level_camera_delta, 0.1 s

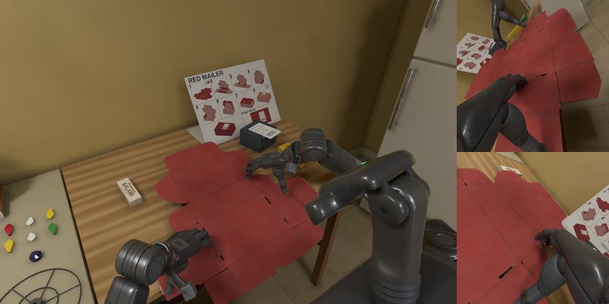R 111 603 682, -9 100 4, -84 -9 53, 96, tips 15 -21 118, 21 112 120, 4 114 121, -12 115 117, -28 110 98. L -110 649 420, -5 98 17, -58 11 -81, 96, tips 16 31 112, 21 -122 114, 4 -123 115, -13 -123 111, -28 -118 91. Base. Camera 1496, -1 57 82, 100 2 0

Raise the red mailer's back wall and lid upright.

R474484538497516497500t500503502i500488505m500488505r500487505l500491506 L500503502502501499500t496494503i501500500m500501500r500499499l500499499 B500500500
